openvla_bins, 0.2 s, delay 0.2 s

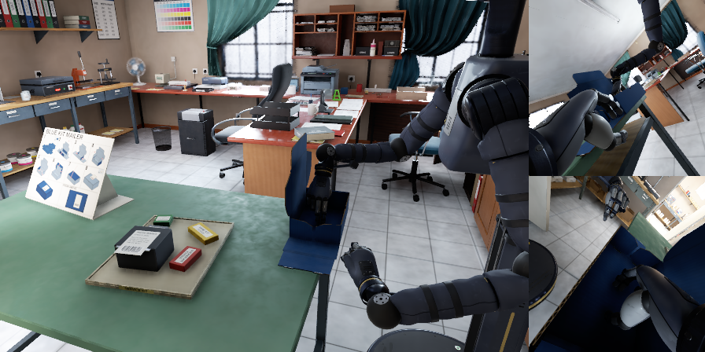R 204 138 1232, 1 93 37, -32 35 -88, 49, tips 15 15 124, 24 80 125, 6 79 125, -10 40 66, -21 39 59. L 255 243 967, -6 28 96, 6 96 -28, 31, tips 15 -24 124, 24 -70 125, 6 -70 125, -10 -41 66, -21 -39 59. Base. Camera 1425, -1 -93 -37

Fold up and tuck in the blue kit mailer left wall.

128 128 128 128 128 128 140 128 128 128 128 128 127 128 128 128 128 128 128 128 128 128 127 153 146 152 113 126 84 128 128 128 128 128 128 128 128 128 128 128 128 128 128 128 128 128 128
